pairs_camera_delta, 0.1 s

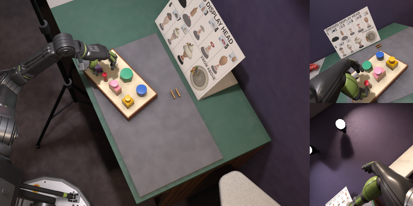R -150 425 984, 30 -87 39, 93 18 -33, 96, tips 15 -12 123, 21 106 124, 4 106 125, -13 107 122, -28 104 102. L -195 -129 1491, 7 53 84, -87 44 -21, 51, tips 15 -15 124, 24 -78 125, 6 -84 125, -10 -40 66, -21 -39 59. Base. Camera 1486, 3 -36 -93

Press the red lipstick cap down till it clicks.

R: position x=+0 y=+0 z=+0 rotation rx=+0.1 ry=+0.0 rz=+0.0 | L: position x=+1 y=+1 z=+2 rotation rx=+2.2 ry=-1.0 rz=+0.7 grip=-7 thumb thumb_x=+0 thumb_y=-3 thumb_z=+0 index index_x=+0 index_y=+5 index_z=+0 middle middle_x=+1 middle_y=+5 middle_z=+0 ring ring_x=+0 ring_y=+0 ring_z=+0 little little_x=+0 little_y=+0 little_z=-1 | base forward=+0 left=+0 turn_left=+0.0
